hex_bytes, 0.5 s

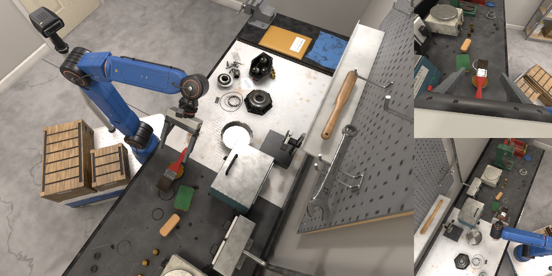R -161 857 348, -35 72 -60, -86 -1 50, 102. Camera 1025, -3 90 43, 100 3 0

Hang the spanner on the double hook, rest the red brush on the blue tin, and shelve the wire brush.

done
